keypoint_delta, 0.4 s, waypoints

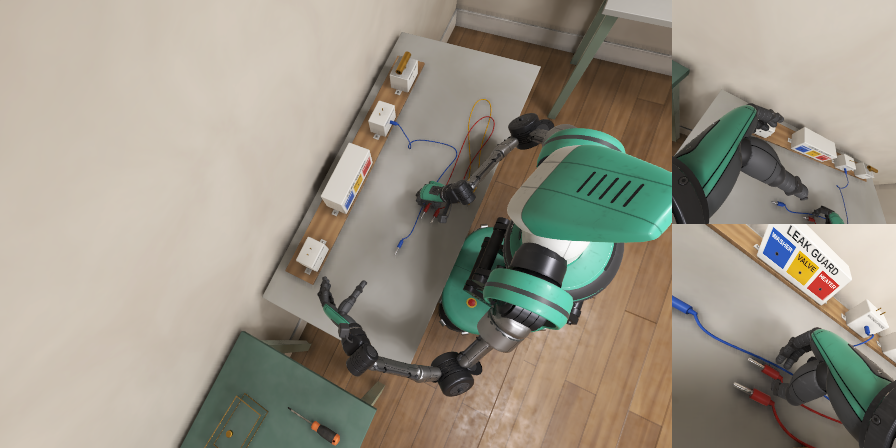R 70 1371 481, -2 100 -4, -85 0 53, 24, tips 15 27 125, 24 67 126, 6 66 126, -10 40 66, -22 39 59. L -191 1042 152, 22 36 91, 96 -25 -14, 96, tips 15 12 123, 21 -106 124, 4 -106 125, -13 -107 122, -28 -104 102. Base. Camera 1402, -19 94 29, 98 20 0

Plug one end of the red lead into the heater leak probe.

R500522502494499503505499496t501505499i500497499m500497499r500500500l501500500 L500500500 B500500500
